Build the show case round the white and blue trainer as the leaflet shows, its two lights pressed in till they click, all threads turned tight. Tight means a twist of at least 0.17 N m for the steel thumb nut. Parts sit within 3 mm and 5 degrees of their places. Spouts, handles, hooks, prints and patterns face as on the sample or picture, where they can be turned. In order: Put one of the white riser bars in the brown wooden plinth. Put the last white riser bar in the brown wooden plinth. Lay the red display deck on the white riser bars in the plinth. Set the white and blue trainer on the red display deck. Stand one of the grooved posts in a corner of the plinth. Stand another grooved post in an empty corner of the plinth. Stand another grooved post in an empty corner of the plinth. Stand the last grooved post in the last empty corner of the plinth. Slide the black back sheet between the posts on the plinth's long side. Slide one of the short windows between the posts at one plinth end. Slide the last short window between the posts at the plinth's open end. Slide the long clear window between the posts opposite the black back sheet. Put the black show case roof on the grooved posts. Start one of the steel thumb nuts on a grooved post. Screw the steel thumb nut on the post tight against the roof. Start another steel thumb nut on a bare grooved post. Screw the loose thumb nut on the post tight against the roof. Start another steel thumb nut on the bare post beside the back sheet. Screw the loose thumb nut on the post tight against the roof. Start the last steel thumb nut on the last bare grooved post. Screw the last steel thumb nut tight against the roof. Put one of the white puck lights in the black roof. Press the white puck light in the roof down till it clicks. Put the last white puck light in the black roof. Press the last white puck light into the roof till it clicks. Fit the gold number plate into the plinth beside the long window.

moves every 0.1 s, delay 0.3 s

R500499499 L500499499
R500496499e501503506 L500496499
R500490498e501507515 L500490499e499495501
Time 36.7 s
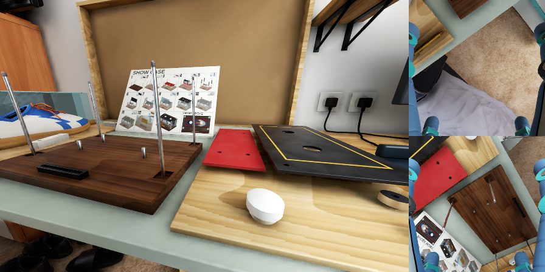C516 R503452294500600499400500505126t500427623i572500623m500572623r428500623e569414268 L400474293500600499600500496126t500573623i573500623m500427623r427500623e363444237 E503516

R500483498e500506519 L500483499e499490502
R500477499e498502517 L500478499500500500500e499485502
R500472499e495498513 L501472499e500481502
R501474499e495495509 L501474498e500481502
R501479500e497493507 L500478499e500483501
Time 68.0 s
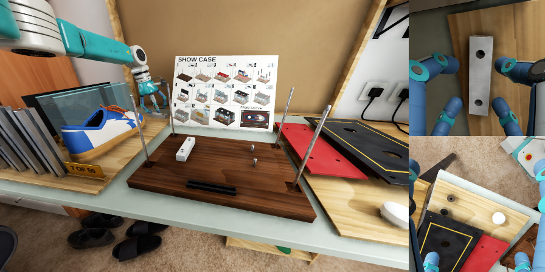C528 R608498246500600500413500550126t500427623i572500623m500572623r428500623e633448179 L446550403521597510545499411050t500532623i531500623m500469623r468500623e418487328 E530529

hold
L499498499
hold
hold
hold
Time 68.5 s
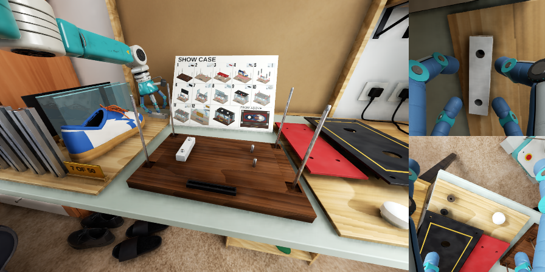C528 R608498246500600500413500550126t500427623i572500623m500572623r428500623e633448179 L446550403521597510545499411050t500532623i531500623m500469623r468500623e418487328 E530529

L499506501501500500500t500498499i497500499m500503499r503500499
L499514501t500493498i490500497m500510497r511500497
L499517500t500498499i496500499m500504499r504500499
L500514500t500493498i490500497m500510497r510500497
L500507500t500503502i505500502m500495502r495500502
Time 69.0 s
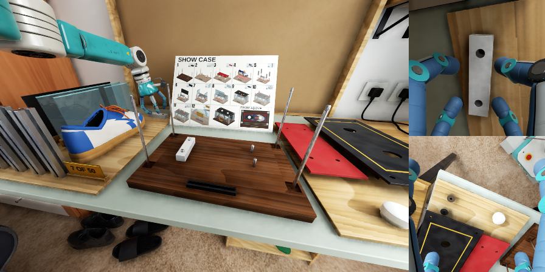C528 R608498246500600500413500550126t500427623i572500623m500572623r428500623e633448179 L445552403521597511545500411047t500531622i530500623m500470623r470500623e418487328 E530529

Lm500494502r494500502
Lt500505502i507500502m500492502r493500502
Lt500497500i497500501m500502501r496500502
Lt500494500r497500502
Li495500500m500506500
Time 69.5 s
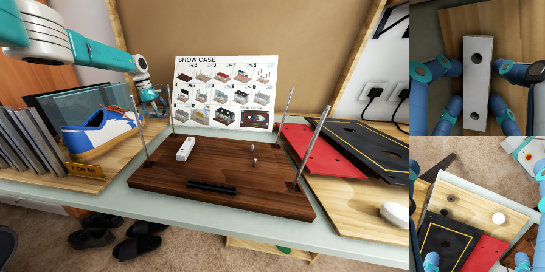C528 R608498246500600500413500550126t500427623i572500623m500572623r428500623e633448179 L445557403521597511545500411045t500529623i529500623m500471623r474500622e421490328 E530529

Lt500495500i494500500m500506500
Lt500499499i499500499m500506499r497500501
Lt500496498i493500497m500506497r503500499
Lt500489495i484500493m500514493r513500495
Lt500483492i477500489m500521489r521500491
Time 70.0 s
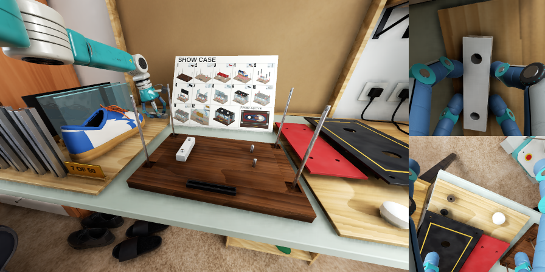C528 R608498246500600500413500550126t500427623i572500623m500572623r428500623e633448179 L445557403521597511545500411037t500525624i525500624m500475624r474500622e421490328 E530529

Lt500482492i477500488m500522489r522500490
Li478500489m500521490
Lt500484493
hold
hold
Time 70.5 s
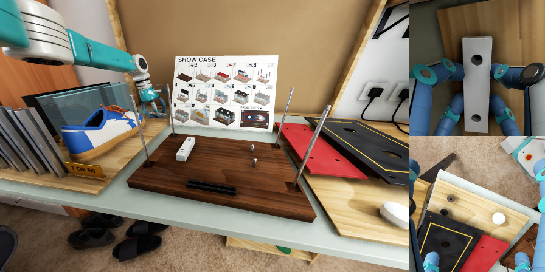C528 R608498246500600500413500550126t500427623i572500623m500572623r428500623e633448179 L445557403521597511545500411031t500523622i522500622m500478622r476500621e421490328 E530529

L499488500
L499476500
L500463500t500489495i485501494m499513495r515501494
L500457499i485501494m499513495r515501494
L500454499i485501494m499513495r515501494
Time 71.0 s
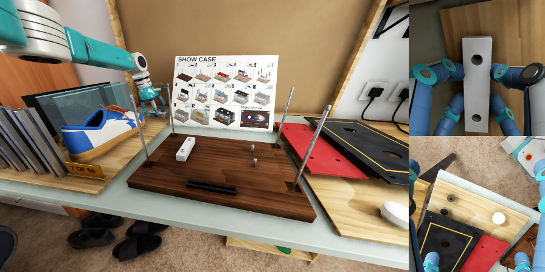C528 R608498246500600500413500550126t500427623i572500623m500572623r428500623e633448179 L445554403521597511545500411031t500523622i522500622m500478622r476500621e420490328 E530529

L500454499i485501494m499514495r515501494
L500454499i485501494m499514495r515501494
L500454499i485501494m499514494r515501494
L499454500i485502494m498514494r515501494
L500455499i485502494m498514494r515502494
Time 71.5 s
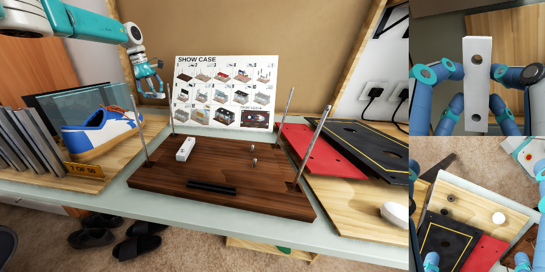C528 R608498246500600500413500550126t500427623i572500623m500572623r428500623e633448179 L445531403521597511545500411032t500523622i523500622m500477622r476500622e415479328 E530529

L502455497500501500500i485502494m498514494r515502493
L506456493500503500500i485502494m498514494r515502493
L516465483500507500500i485502494m498514494r515502493
L527477473500512500500i485502494m498514494r515502493
L534487466499516501500i485502494m498514494r515502493
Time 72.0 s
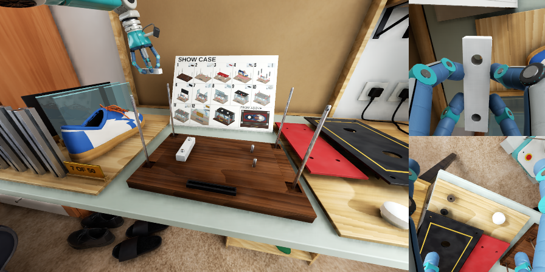C528 R608498246500600500413500550126t500427623i572500623m500572623r428500623e633448179 L446507403521597510544500410032t500523622i523500622m500478622r476500622e416467328 E530529

L538494463499518501500i485502494m498514494r515502493
L538496463499518500500i485502494m498514494r515502493e496497498
L537496463499518500500i485502494m498514494r515502493
L537496463500519501500t500487494i483502493m498516493r518502492
L537497464499519501500t500488495i485502494m498513495r516502493
